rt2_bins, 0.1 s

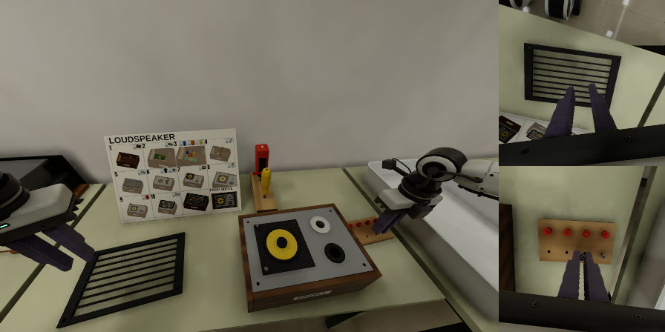R 346 -469 828, 0 -1 -100, -7 -100 1, 8. L 360 299 950, 0 0 -100, -33 95 0, 24. Base. Camera 154 -17 1308, 76 -15 -63, -19 -98 0

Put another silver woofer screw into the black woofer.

0 130 138 139 128 128 128 255 128 128 128 128 128 128 207 128 128 128
